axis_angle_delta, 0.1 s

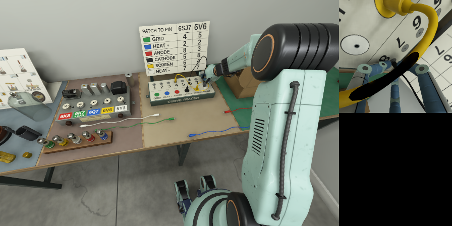R 653 -136 71, 65 11 -75, 73 22 65, 15, tips 0 -19 146, 13 5 145, -12 5 145. Base. Head -10 56. Camera 46 198 621, 55 -10 -83, -17 -98 0

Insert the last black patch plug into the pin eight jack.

position: 0.1 0.0 -0.1; rotation: -0.09 0.98 -0.17 3.0; gripper: 2.1; thumb: 0.0 -0.2 0.0; index: 0.2 0.1 0.0; middle: -0.2 0.1 0.0
base: 0.0 0.0 0.0
